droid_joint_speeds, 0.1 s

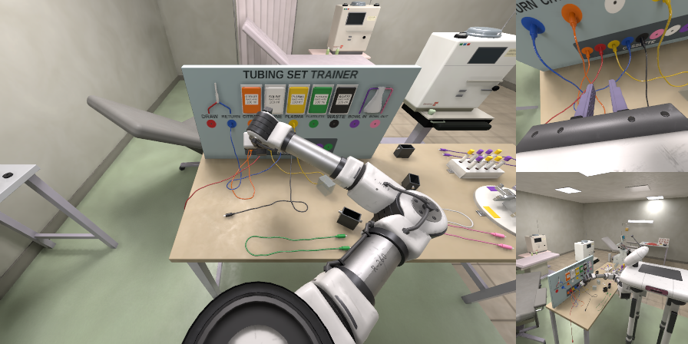R joints 60 87 -79 119 -121 79 58, 805 -10 197, 64 1 -77, 2 -100 0, 26. Torso joints 681. Base. Head 0 45. Camera 251 0 625, 71 0 -71, 0 -100 0

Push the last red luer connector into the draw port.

[-0.32, 0.14, 0.14, 0.29, 0.28, 0.56, 0.77, 0.76, -0.001, 0.000, 0.000, 0.00, 0.00, 0.00]
